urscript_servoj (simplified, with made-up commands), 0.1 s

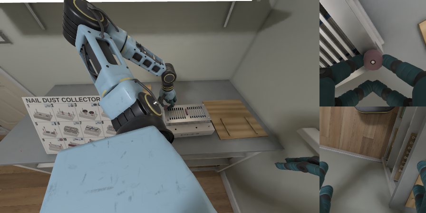R joints 108 22 -87 99 108 -97 -12, 411 -22 274, 0 0 -100, 0 100 0, 112, tips 19 -66 131, 19 66 131, -19 66 131, -19 -66 131. L joints 34 130 -66 133 96 -48 -36, 252 479 99, 7 6 -100, -70 72 0, 17, tips 20 17 130, 19 -16 131, -19 -5 126, -19 5 126. Torso joints 700. Base. Head 72 49. Camera 77 77 578, 20 63 -75, 95 -30 0
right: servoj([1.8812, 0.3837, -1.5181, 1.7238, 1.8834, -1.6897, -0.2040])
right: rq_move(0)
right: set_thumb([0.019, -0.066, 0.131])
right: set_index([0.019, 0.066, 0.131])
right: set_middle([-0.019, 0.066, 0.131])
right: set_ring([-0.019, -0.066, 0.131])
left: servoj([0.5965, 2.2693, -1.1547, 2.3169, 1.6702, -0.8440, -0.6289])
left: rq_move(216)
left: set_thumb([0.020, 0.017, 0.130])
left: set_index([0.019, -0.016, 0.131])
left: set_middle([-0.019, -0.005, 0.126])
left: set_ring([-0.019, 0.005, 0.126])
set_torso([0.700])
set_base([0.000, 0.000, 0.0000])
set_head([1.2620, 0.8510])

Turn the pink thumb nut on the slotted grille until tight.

right: servoj([1.8814, 0.3844, -1.5180, 1.7252, 1.8834, -1.6897, -0.2034])
left: servoj([0.6503, 2.2576, -1.1856, 2.3167, 1.7080, -0.8470, -1.2485])
left: rq_move(249)
left: set_thumb([0.019, -0.010, 0.117])
left: set_index([0.019, 0.022, 0.107])
left: set_middle([-0.019, 0.020, 0.110])
left: set_ring([-0.019, -0.019, 0.110])
set_base([0.000, 0.000, -0.0001])
